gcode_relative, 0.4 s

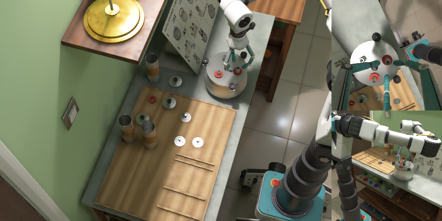R 387 -272 171, -7 3 -100, -52 85 6, 42, tips 0 -27 200, 24 14 200, -24 14 200. Base. Camera 292 788 1747, 17 -44 -88, -96 -29 -4

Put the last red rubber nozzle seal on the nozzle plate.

G91 G1 X95.9 Y49.1 Z-4.1 A-0.8 B-0.9 C-10.1 S43.0
